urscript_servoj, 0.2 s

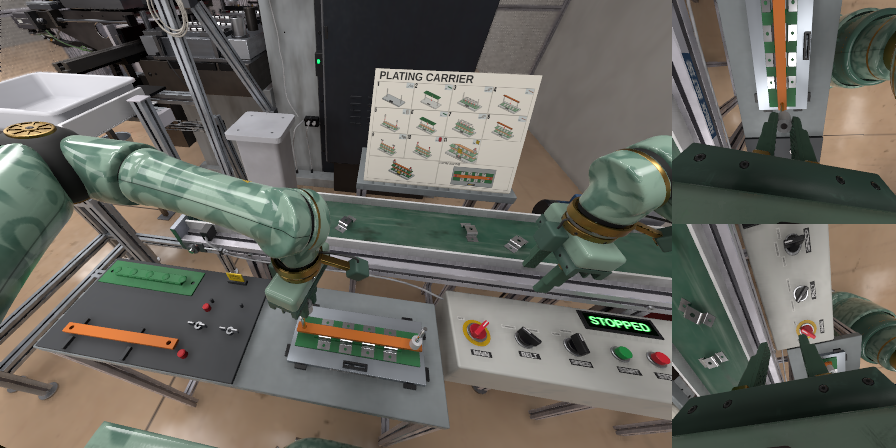R joints 89 62 -83 112 -130 112 103, 444 -303 994, 0 0 -100, -100 0 0, 41. L joints 97 32 -100 129 114 -98 22, 338 97 959, 0 0 -100, -97 25 0, 18. Torso joints 335. Base. Head 9 46. Camera 147 13 1372, 69 11 -72, 16 -99 0
servoj([1.5563, 1.0819, -1.4419, 1.9499, -2.2608, 1.9517, 1.7935]) # right
rq_move(160) # right
servoj([1.6963, 0.5633, -1.7487, 2.2449, 1.9886, -1.7156, 0.3920]) # left
rq_move(213) # left
set_torso([0.335])
set_base([0.000, 0.000, 0.0000])
set_head([0.1621, 0.8010])

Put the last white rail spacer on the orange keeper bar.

servoj([1.6800, 0.6164, -1.7533, 2.2561, 1.9670, -1.7144, 0.3519]) # left
rq_move(255) # left
set_base([0.000, 0.000, 0.0005])
